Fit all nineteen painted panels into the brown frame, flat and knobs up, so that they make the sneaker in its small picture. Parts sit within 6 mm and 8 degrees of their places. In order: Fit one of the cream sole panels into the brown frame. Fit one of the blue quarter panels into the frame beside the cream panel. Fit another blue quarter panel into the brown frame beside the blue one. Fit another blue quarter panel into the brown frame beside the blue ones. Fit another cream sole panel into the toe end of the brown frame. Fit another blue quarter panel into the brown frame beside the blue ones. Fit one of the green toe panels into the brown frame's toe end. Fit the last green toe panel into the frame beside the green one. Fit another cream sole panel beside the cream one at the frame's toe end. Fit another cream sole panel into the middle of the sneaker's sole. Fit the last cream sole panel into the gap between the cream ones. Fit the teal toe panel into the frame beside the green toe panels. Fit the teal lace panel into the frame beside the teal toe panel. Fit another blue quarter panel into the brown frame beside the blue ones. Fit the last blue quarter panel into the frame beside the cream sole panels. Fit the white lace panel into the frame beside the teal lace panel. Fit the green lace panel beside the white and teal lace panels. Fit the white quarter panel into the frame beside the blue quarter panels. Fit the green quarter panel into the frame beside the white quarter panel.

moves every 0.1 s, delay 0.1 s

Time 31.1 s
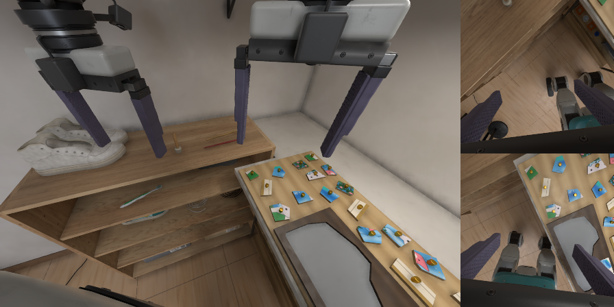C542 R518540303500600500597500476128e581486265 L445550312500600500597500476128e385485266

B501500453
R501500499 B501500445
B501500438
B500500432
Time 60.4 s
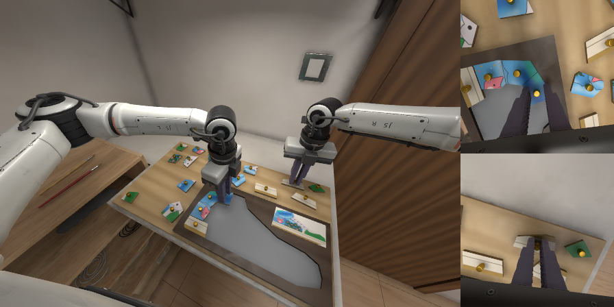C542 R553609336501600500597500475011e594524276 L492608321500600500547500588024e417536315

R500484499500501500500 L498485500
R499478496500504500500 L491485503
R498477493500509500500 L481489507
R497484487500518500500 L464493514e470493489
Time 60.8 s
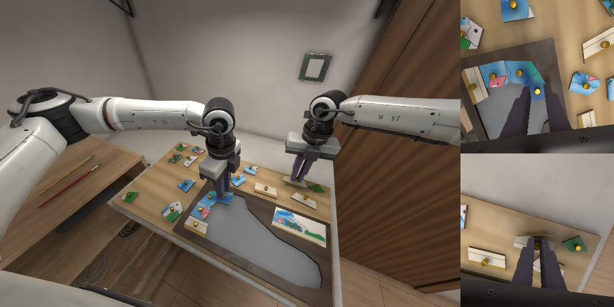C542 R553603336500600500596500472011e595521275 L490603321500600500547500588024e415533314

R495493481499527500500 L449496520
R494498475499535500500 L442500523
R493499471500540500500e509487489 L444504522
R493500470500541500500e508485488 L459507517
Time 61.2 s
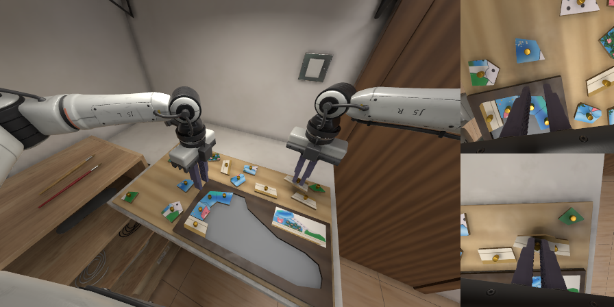C542 R551598328501600500578499438011e598516272 L470601329500600500547500588024e398532307

R493500470500542501500e507487489 L475508510
R493500470500542501500e507488489 L488505505
R493500470499542500500e505488490
R493500470499542500500e503488491
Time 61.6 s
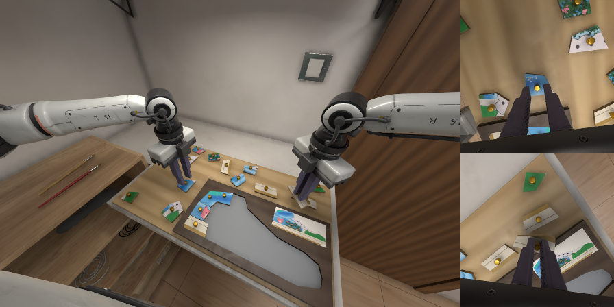C542 R548598316500600501534501406011e602510266 L457603334500600500547500588024e390534301

R492500470500542500500e503487490
R492500470500542500500e502487491
R493500470500543500500e501486491
R493500470500543501500e500486491
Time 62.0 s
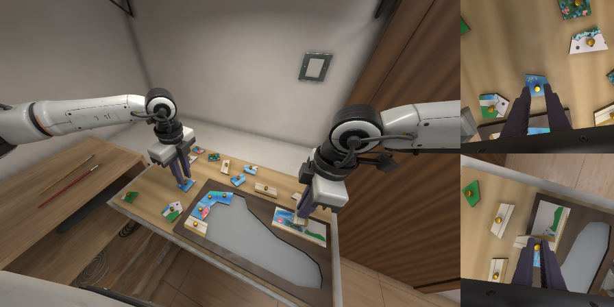C542 R545598301501600501464501407011e603504262 L457603334500600500547500588024e390534301

R493500470500542501500e498486491
R492500470499542500500e496485493
R492500470499542500500e494485494
R493500470500542500500e493484493
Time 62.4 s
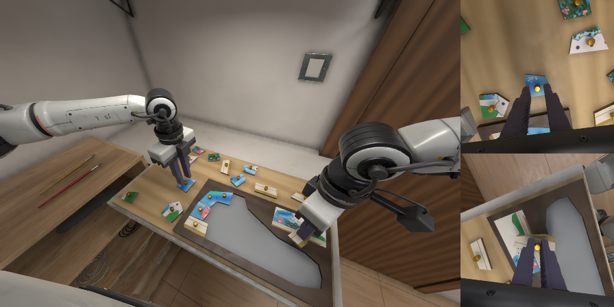C542 R542598289500600501419501441011e602498259 L457603334500600500547500588024e390534301

R493500470500541500500e492483493
R494500474500537500500e491485494
R495501478499531500500e491487496
R496505485499522500500e492493500
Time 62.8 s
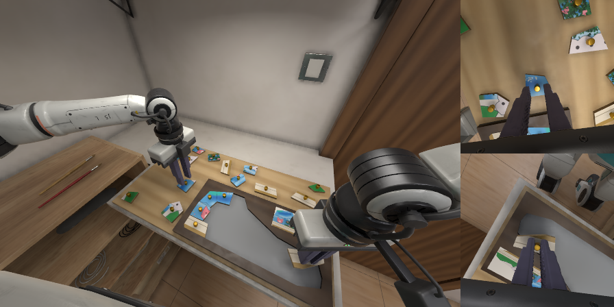C542 R539599275501600501400501506011e598490256 L457603334500600500547500588024e390534301

R497509491500514500500e493498504
R499513496e494502508
R500514499e495503509 L500500500
R500509500
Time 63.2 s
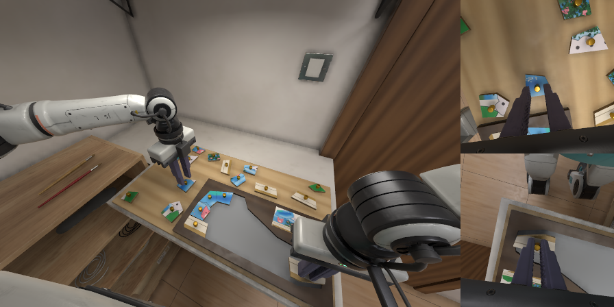C542 R538602270501600500404501529011e595489257 L457603334500600500547500588024e390534301

hold
R500500500500500500500
hold
R500500500 L500501500
R500503500 L500507500
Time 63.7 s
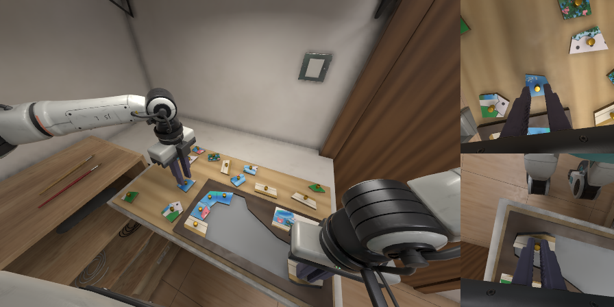C542 R538605270501600500404501529011e594489259 L457603334500600500547500588024e390534301

R499506499500500501500 L500513500
R499505498 L500513500
R500503497 L500510500
R501503498
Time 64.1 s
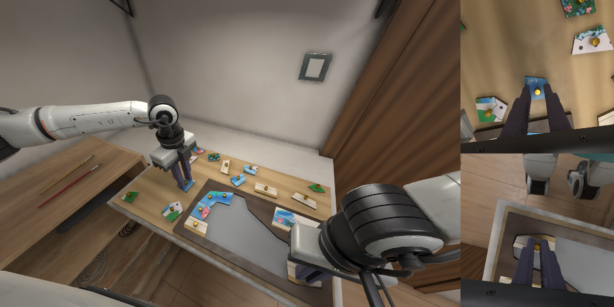C542 R537606270500600500404500529011e594490259 L457608334500600500547500588024e390535301

R501503499500500500513 L500501500500501500476
hold
R500500500 L500500500500500500500
hold
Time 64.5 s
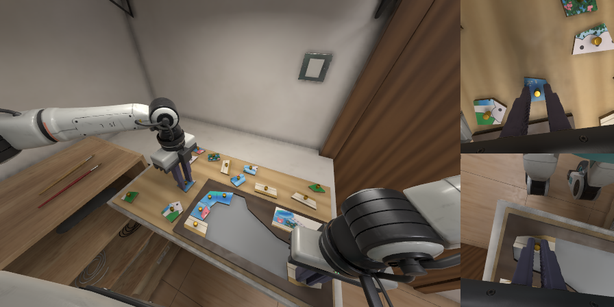C542 R538607269500600500404500529011e594491260 L457609334500600500548500588024e390536301

hold
hold
R500499500 L500499500
R500492500 L500492500
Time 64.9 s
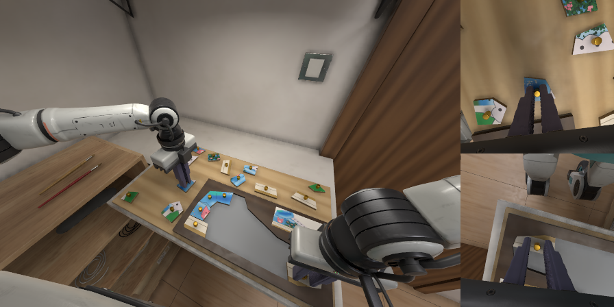C542 R538607269500600500404500529024e594491260 L457609334500600500547500588011e390536301

R500485501 L501483500
R503485504 L506478498500504500500
R506489511 L512478494500510500500
R512494521 L524485490500518500500
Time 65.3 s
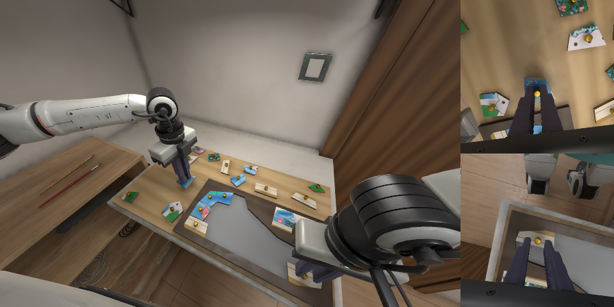C542 R539602271500600500404500529024e596489256 L459602334500600500551500586010e390534302

R517496531e517514497 L535493486500526500500
R522499539e520521500 L544498483500534501500
R525500545e519526502 L550499480500539500500
R527500547e516526503 L553500479499540499500
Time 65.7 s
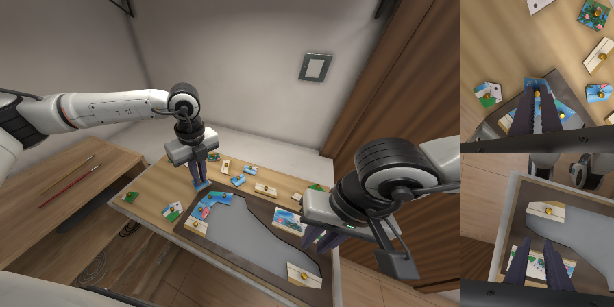C542 R546601286499600499404499529024e604495255 L475599327499600500583501556010e400532308

R527500547 L552500479499540499500
R526500548 L547500481500536500500e542496512
R526500548 L539501484500530500500
R526500547 L527505489500521499500
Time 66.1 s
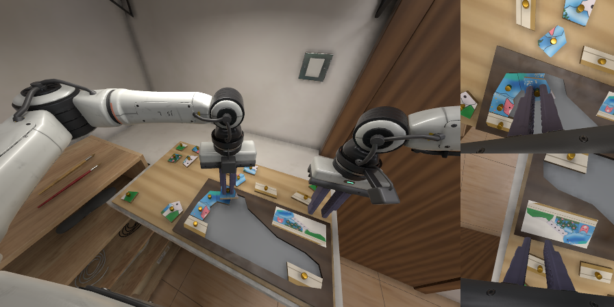C542 R558600307499600499404499529024e608504257 L497598318499600500600501502010e420530315

R526500547 L516509494500512499500
R522502542 L507513497500505499500
R519504535e490507515 L502514499
R513506525e492506512 L499509500
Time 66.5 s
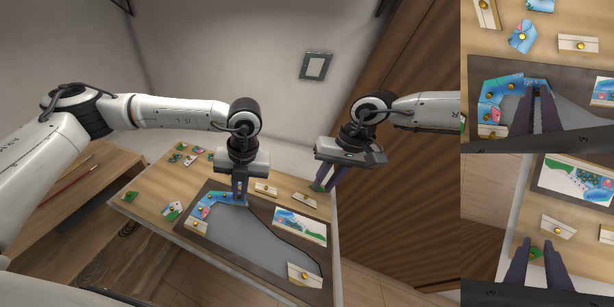C542 R569600325499600499404499529024e605510263 L503602316500600500599500485010e428532317

R507507516 L499503500500500500500
R503506507
hold
hold
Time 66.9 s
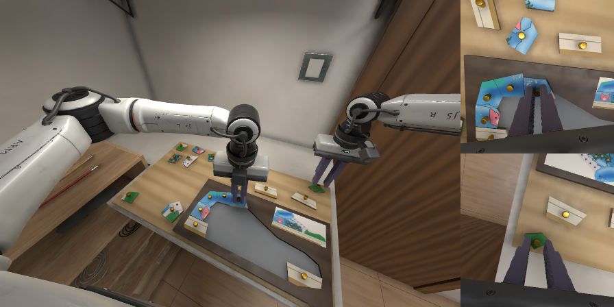C542 R572604331499600500404500529024e603513267 L503605316500600500599500485010e428534317

hold
R500507501 L500503501
R500514501500500499500 L500506501
R500513500 L500507503
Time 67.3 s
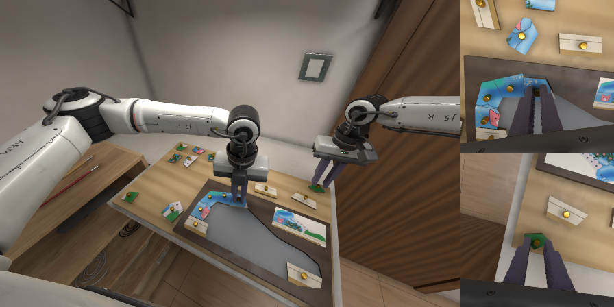C542 R572605332500600500404500529024e603514267 L503605316500600500599500485010e428534317

R500508500 L500504505
R500505499 L499502503
R500502500500500500476 L499502501500500500514
hold
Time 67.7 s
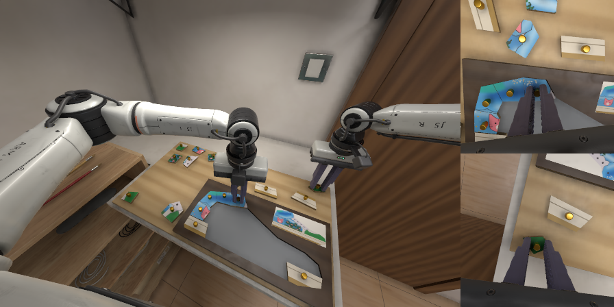C542 R572609331501600500404501529024e602515268 L503607317500600500599500485010e428535317

hold
hold
hold
hold
R500498500 L500499500
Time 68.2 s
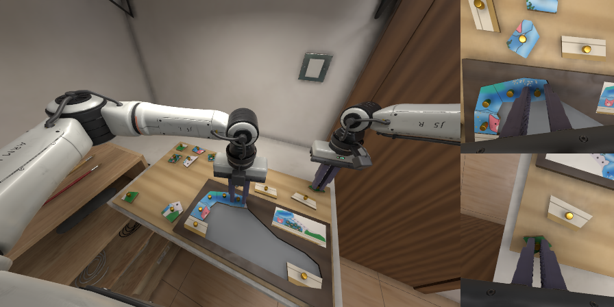C542 R572609331501600500404501529010e602515268 L503607318500600500599500485024e428535317

R500492500 L500492500
R499484499500499500500 L499485500
R498478496500496500500 L495485500500498500500
R496477493500491500500 L487489501500494500500
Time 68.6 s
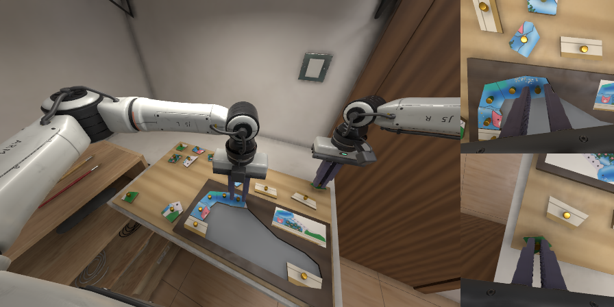C542 R571604331500600500404500527010e603514267 L502603318500600500599500485024e427534317

R492485487500483500500 L474494501500489500500
R489493480500474500500 L462496502500484500500
R485498474500467500500 L451498503500480500500
R483499471499463500500e508495489 L444499503500477500500
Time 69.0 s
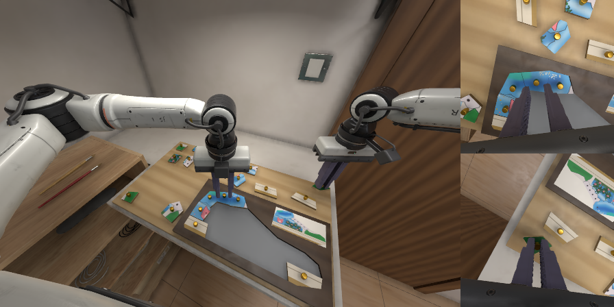C542 R568599324501600501400501496010e605510263 L489601318500600500600500505024e416532314

R482499469499460500500e507496490 L441500503499476500500
R482500469499460500500e507498491 L441500503499475501500
R483500469499460500500 L442500503499475501500
R483500469499460500500 L442500503500476501500
